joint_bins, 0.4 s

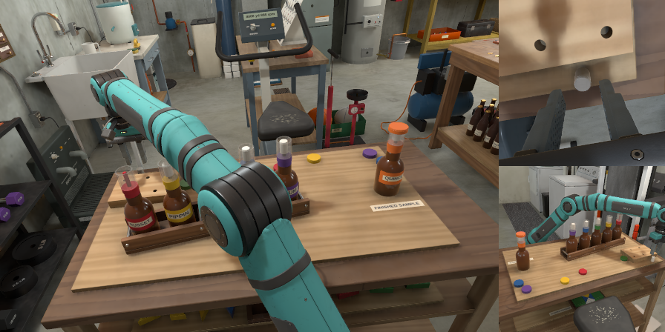R joints -48 36 51 0 92 33, 682 700 75, 0 0 -100, -27 96 0, 35. Camera -32 201 553, 81 18 -56, 15 -98 -8

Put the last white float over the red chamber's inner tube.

128 127 132 128 125 128 81
